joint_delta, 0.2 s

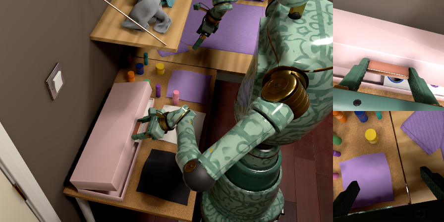R joints 76 86 -94 142 -153 77 -137, 358 -329 204, 42 0 -91, 1 -100 0, 110. L joints 56 45 -93 115 18 -84 118, 500 181 125, 82 1 -57, 1 -100 -1, 70. Torso joints 384. Base. Camera 246 886 1113, 13 -63 -76, -98 -22 2

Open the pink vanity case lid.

R500500500499500499500500 L499498500498496499501496
